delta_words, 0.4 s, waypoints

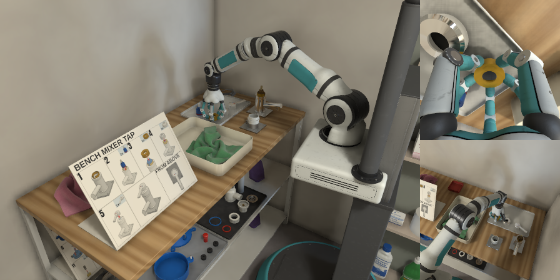R 13 842 1589, 1 100 0, -74 1 -67, 44, tips 0 -29 145, 27 -9 144, 17 24 144, -18 25 145, -30 -10 146. Base. Camera 871, 0 53 85, 100 1 0

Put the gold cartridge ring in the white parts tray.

R right 1 down 11 tipaway 0 close 15t500530482i463512474m477469475r522463469l541516469 B500500500
